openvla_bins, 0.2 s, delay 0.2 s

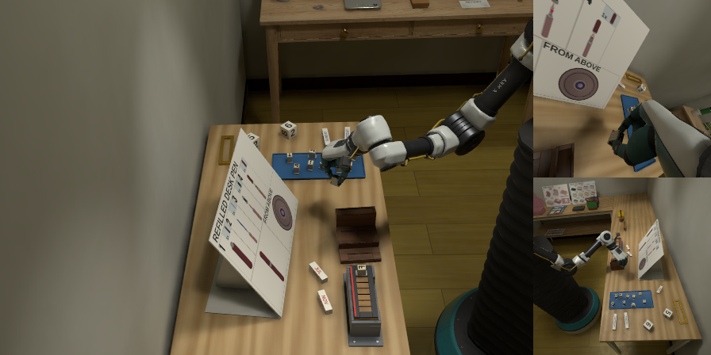R 191 -3 1673, 11 70 70, -80 -36 48, 7, tips 15 32 124, 15 62 125, 6 45 63, -11 43 56, -22 42 51. Base. Camera 1237, -5 -76 -65

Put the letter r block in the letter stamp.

129 132 120 130 120 121 0 128 128 128 128 128 128 128 128 128 128 128 128 128 128 128 128 128 128
